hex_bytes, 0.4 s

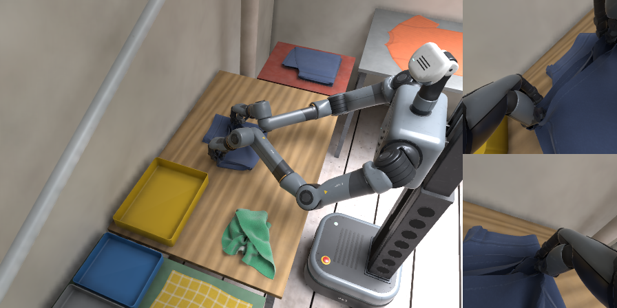R 13 1188 1242, -22 97 10, -54 -21 81, 0, tips 15 42 124, 24 53 125, 6 52 125, -13 48 121. L -57 1200 1047, -6 100 3, 86 7 -50, 0, tips 17 -38 123, 24 -55 124, 6 -54 125, -13 -48 121. Base. Camera 1234, 0 75 66, 100 0 0

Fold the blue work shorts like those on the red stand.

7EF7FB852800800800FF8800800800800800800800800800800800800800800800800800800FFF800800800800800800800800800800800800800800800
